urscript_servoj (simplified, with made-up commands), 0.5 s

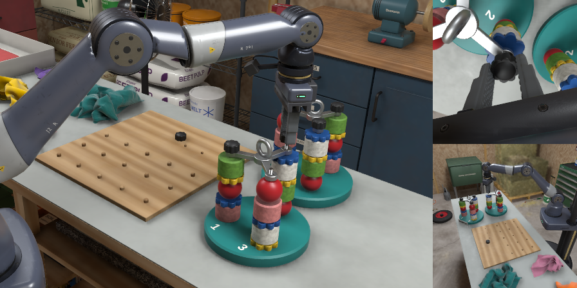R joints 8 56 28 0 96 -167, 678 -83 225, 0 0 -100, 35 94 0, 29. Torso joints 521. Base. Camera 49 -909 719, 43 78 -45, 88 -47 4
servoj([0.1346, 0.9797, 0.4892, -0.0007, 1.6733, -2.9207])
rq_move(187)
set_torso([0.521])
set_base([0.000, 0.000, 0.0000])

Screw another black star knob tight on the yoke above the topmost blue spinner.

servoj([0.1363, 0.9821, 0.5258, -0.0006, 1.6334, -2.9222])
rq_move(255)
